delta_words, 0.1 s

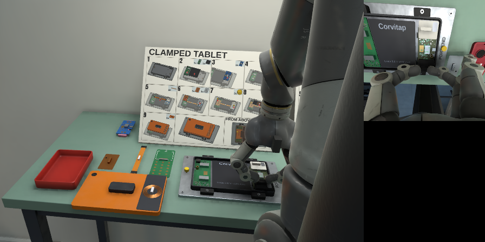R 202 438 552, 0 100 0, 100 0 -9, 14, tips 0 -20 159, 30 103 174, 0 17 161, -30 103 172. Base. Camera 476, 1 46 89, 100 -2 0

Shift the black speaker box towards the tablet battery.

R up 10 close 14t500517490i500506496m500473482r500495502 B500500500
